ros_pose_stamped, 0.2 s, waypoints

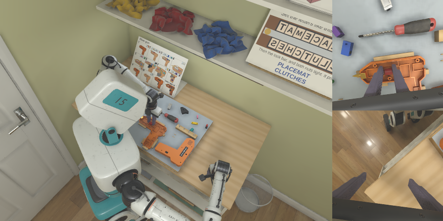R 439 -331 87, 0 0 -100, 42 91 0, 128. L 383 222 43, 0 0 -100, 43 -90 0, 27. Base. Camera -38 -570 1342, 34 51 -79, 86 -51 4
right_pose: {position: {x: 0.4394, y: -0.3311, z: 0.0870}, orientation: {x: -0.217, y: -0.976, z: -0.001, w: 0.000}}
right_gripper: {position: 0.1280}
left_pose: {position: {x: 0.3832, y: 0.2224, z: 0.0431}, orientation: {x: -0.976, y: -0.219, z: 0.000, w: 0.002}}
left_gripper: {position: 0.0271}
base: {forward: 0.0000, left: 0.0000, turn_left: 0.000}

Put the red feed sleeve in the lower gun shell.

right_pose: {position: {x: 0.4397, y: -0.3314, z: 0.0869}, orientation: {x: -0.217, y: -0.976, z: -0.001, w: 0.000}}
left_pose: {position: {x: 0.3832, y: 0.2224, z: 0.0501}, orientation: {x: -0.976, y: -0.219, z: 0.000, w: 0.002}}
left_gripper: {position: 0.0362}
base: {forward: -0.0001, left: 0.0000, turn_left: 0.000}
